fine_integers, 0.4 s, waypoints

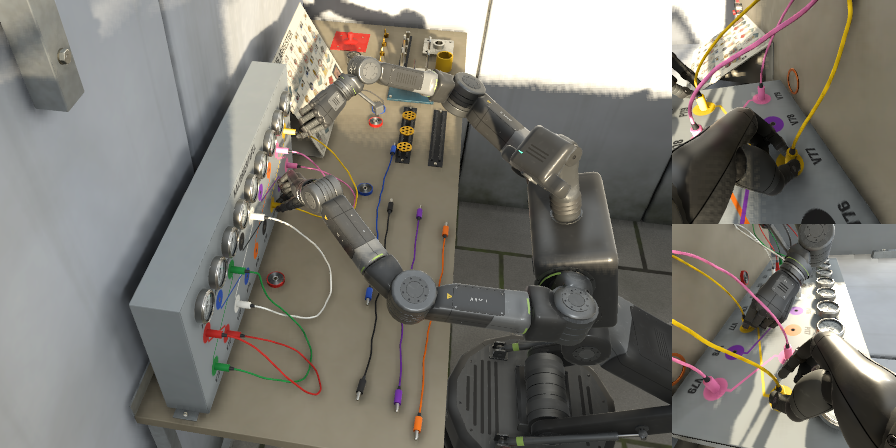R 736 -207 190, 77 8 -63, 1 99 14, 9, tips 15 30 125, 15 64 125, 6 43 75, -10 40 66, -21 39 59. L 769 -46 78, 76 1 -65, 5 100 7, 1, tips 22 -37 123, 16 -60 125, 7 -45 63, -10 -43 56, -22 -42 51. Base. Camera 438 1088 1182, 11 -70 -71, -99 -16 0
73629,-20749,18979,879,22610,1537,884,1513,2977,12451,1550,6374,12510,584,4347,7475,-952,4039,6577,-2096,3921,5909,76901,-4578,7835,878,22739,517,119,2175,-3674,12257,1583,-6036,12480,690,-4550,6274,-974,-4268,5576,-2187,-4190,5103,0,0,0

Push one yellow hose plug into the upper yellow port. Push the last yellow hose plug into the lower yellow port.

71761,-21063,19531,881,22639,1537,852,1498,2954,12428,1508,6398,12559,571,4341,7478,-956,4044,6576,-2074,3914,5914,74167,-4264,9307,868,22755,552,408,2078,-3447,12256,1696,-6143,12482,687,-4547,6282,-982,-4286,5546,-2144,-4169,5136,58,-2,3
